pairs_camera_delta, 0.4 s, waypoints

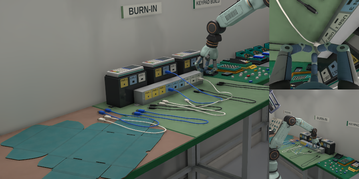R 373 -94 1926, -14 87 47, -66 -44 61, 18, tips 0 -15 132, 16 9 133, -15 10 134. Base. Camera 1338, -6 -96 -27

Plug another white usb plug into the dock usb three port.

position x=-33 y=-15 z=-83 rotation rx=+1.0 ry=+7.6 rz=+2.9 grip=-2 thumb thumb_x=+0 thumb_y=-1 thumb_z=+0 index index_x=-1 index_y=-1 index_z=-1 middle middle_x=+1 middle_y=-1 middle_z=-1 | base forward=+0 left=+0 turn_left=+0.0
